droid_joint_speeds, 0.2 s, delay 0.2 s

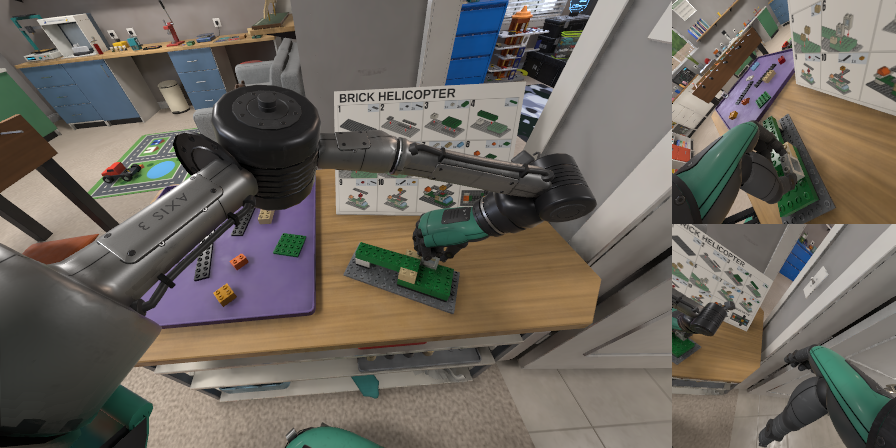R joints 76 79 -13 129 -89 107 -137, 389 -303 357, 0 0 -100, 100 -1 0, 96, tips 15 -12 123, 21 106 124, 4 106 125, -13 107 122, -28 104 102. L joints 107 -2 -106 74 86 -111 159, 504 -8 70, 0 1 -100, -6 -100 -1, 14, tips 15 -27 124, 15 -66 125, 6 -45 63, -10 -43 56, -22 -42 51. Torso joints 167. Base. Camera 178 32 461, 63 30 -71, 36 -93 -8

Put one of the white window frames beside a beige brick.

[-0.01, 0.02, 0.02, 0.01, 0.02, -0.01, 0.00, 0.00, 0.000, 0.000, 0.000, 0.000, 0.000, 0.000, 0.000, 0.000, 0.000, 0.000, 0.000, 0.000, 0.000, 0.000, 0.000, 0.02, 0.01, 0.02, 0.02, 0.01, -0.02, 0.01, 0.86, -0.015, 0.101, 0.026, -0.014, -0.101, 0.030, 0.000, 0.000, 0.000, 0.000, 0.000, 0.000, 0.000, 0.000, 0.000, 0.000, 0.000, 0.000, 0.00]
